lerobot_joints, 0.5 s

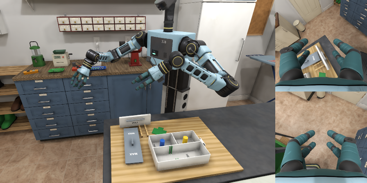R joints 46 39 -42 95 -146 75 -53, 642 -243 143, 64 -1 -77, -1 -100 0, 30, tips 19 -23 131, 19 23 131, -19 24 131, -19 -23 131. L joints 6 56 2 137 -108 67 -113, 459 179 240, 57 -55 -60, -81 -50 -31, 63, tips 19 39 131, 19 -41 131, -19 -41 131, -19 41 131. Torso joints 791. Base. Camera 938 747 571, -57 -69 -45, -77 64 0
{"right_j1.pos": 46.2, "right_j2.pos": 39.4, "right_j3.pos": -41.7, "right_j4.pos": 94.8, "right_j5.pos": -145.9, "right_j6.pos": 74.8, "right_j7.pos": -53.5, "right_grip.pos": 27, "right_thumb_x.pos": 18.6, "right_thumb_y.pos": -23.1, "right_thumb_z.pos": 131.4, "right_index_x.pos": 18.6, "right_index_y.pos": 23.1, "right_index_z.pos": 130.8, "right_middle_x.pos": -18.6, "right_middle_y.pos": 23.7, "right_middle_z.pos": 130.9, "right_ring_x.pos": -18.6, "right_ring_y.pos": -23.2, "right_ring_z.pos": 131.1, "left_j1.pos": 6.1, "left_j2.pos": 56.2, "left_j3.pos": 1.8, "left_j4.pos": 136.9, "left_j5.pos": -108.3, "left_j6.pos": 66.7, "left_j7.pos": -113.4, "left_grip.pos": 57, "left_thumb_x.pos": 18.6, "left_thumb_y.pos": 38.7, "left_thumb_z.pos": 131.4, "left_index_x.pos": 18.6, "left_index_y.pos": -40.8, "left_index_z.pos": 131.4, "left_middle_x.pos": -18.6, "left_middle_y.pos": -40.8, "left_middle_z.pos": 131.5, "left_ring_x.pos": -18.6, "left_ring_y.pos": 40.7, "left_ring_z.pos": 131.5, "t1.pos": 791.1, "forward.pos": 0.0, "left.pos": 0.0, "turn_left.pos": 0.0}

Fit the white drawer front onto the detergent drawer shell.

{"right_j1.pos": 46.1, "right_j2.pos": 39.5, "right_j3.pos": -41.6, "right_j4.pos": 94.9, "right_j5.pos": -145.9, "right_j6.pos": 74.8, "right_j7.pos": -53.5, "right_grip.pos": 27, "right_thumb_x.pos": 18.6, "right_thumb_y.pos": -23.2, "right_thumb_z.pos": 131.4, "right_index_x.pos": 18.6, "right_index_y.pos": 23.2, "right_index_z.pos": 130.8, "right_middle_x.pos": -18.6, "right_middle_y.pos": 23.6, "right_middle_z.pos": 131.0, "right_ring_x.pos": -18.6, "right_ring_y.pos": -23.1, "right_ring_z.pos": 131.2, "left_j1.pos": 34.8, "left_j2.pos": 51.6, "left_j3.pos": -26.5, "left_j4.pos": 128.8, "left_j5.pos": -119.1, "left_j6.pos": 98.2, "left_j7.pos": -85.8, "left_grip.pos": 31, "left_thumb_x.pos": 18.6, "left_thumb_y.pos": 23.8, "left_thumb_z.pos": 131.4, "left_index_x.pos": 18.6, "left_index_y.pos": -25.6, "left_index_z.pos": 131.5, "left_middle_x.pos": -18.6, "left_middle_y.pos": -25.6, "left_middle_z.pos": 131.5, "left_ring_x.pos": -18.6, "left_ring_y.pos": 25.6, "left_ring_z.pos": 131.5, "t1.pos": 791.9, "forward.pos": 0.0, "left.pos": 0.0, "turn_left.pos": 0.0}
